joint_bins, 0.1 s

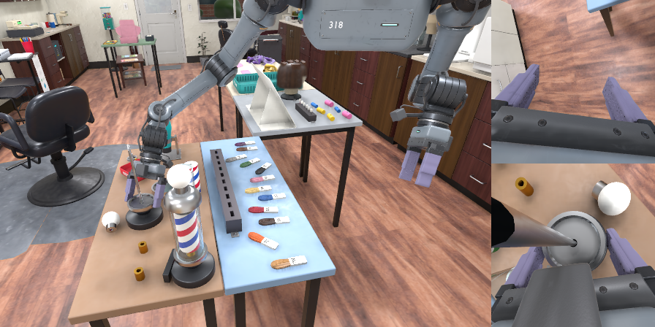R joints -29 34 31 80 -40 -16 33, 320 -615 66, 57 -6 -82, -11 -99 0, 94. L joints -30 3 -18 140 11 -82 94, 326 137 243, 42 -20 -88, -90 -5 -42, 94. Torso joints 662. Camera 1006 -120 641, -85 -19 -50, -21 98 -2

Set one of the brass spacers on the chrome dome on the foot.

123 129 134 138 122 124 135 255 128 128 128 128 128 128 128 255 128
